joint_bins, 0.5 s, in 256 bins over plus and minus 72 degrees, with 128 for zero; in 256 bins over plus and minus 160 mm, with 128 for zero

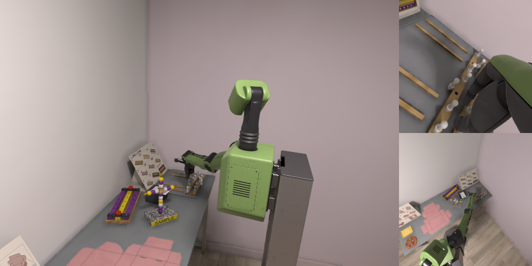R joints 43 42 30 -58 56, 506 -676 134, 0 0 -100, 15 -99 0, 9, tips 15 30 124, 15 64 125, 6 43 74, -10 40 66. Torso joints 795. Base. Camera -27 811 895, 29 -92 -26, -95 -32 6

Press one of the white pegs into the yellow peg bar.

128 128 127 129 128 25 128 128 128 128 128 128 128 128 128 128 128 128 90 128 128 128
